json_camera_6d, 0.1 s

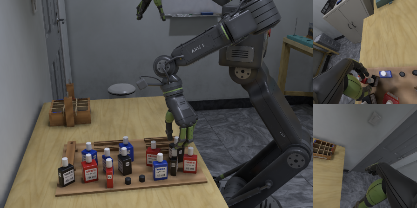R -23 -380 1557, 0 93 37, -93 -13 33, 96, tips 15 -12 123, 21 106 124, 4 106 125, -13 107 122, -28 104 102. L 54 109 1054, -14 85 51, -63 -48 61, 24, tips 15 -27 124, 24 -66 125, 6 -67 125, -10 -40 66, -22 -39 60. Base. Camera 611, 0 -93 -37
{"right": {"position": [-0.023, -0.380, 1.557], "rotation": [-0.358, 0.349, -0.866, -0.934, -0.131, 0.333], "gripper": 0.096, "thumb": [0.015, -0.012, 0.123], "index": [0.021, 0.106, 0.124], "middle": [0.004, 0.106, 0.125], "ring": [-0.013, 0.107, 0.122], "little": [-0.028, 0.104, 0.102]}, "left": {"position": [0.054, 0.109, 1.054], "rotation": [-0.763, 0.234, -0.603, -0.630, -0.477, 0.613], "gripper": 0.024, "thumb": [0.015, -0.027, 0.124], "index": [0.024, -0.066, 0.125], "middle": [0.006, -0.067, 0.125], "ring": [-0.010, -0.040, 0.066], "little": [-0.022, -0.039, 0.060]}, "base": [0.000, 0.000, 0.000]}

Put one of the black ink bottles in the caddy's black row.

{"right": {"position": [-0.022, -0.380, 1.557], "rotation": [-0.358, 0.349, -0.866, -0.934, -0.130, 0.333], "gripper": 0.096, "thumb": [0.015, -0.012, 0.123], "index": [0.021, 0.106, 0.124], "middle": [0.004, 0.106, 0.125], "ring": [-0.013, 0.107, 0.122], "little": [-0.028, 0.104, 0.102]}, "left": {"position": [0.054, 0.118, 1.057], "rotation": [-0.764, 0.234, -0.602, -0.630, -0.476, 0.614], "gripper": 0.024, "thumb": [0.015, -0.027, 0.124], "index": [0.024, -0.066, 0.125], "middle": [0.006, -0.067, 0.125], "ring": [-0.010, -0.040, 0.066], "little": [-0.021, -0.039, 0.060]}, "base": [0.000, 0.000, 0.000]}
